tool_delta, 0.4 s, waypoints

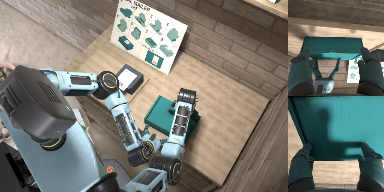R 178 1104 489, 7 99 11, -85 0 52, 112, tips 18 -66 131, 19 66 131, -19 66 131, -19 -66 131. L 53 1091 374, 37 71 61, -86 1 51, 112, tips 18 66 131, 19 -66 131, -19 -66 131, -19 66 131. Base. Camera 1989, -1 88 47, 100 1 0

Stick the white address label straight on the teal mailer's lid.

R513441483490507500500t501501500i500500501m500500500r500500500 L485554505506496471493t500494500i500505500m500506500r500494500 B500500500
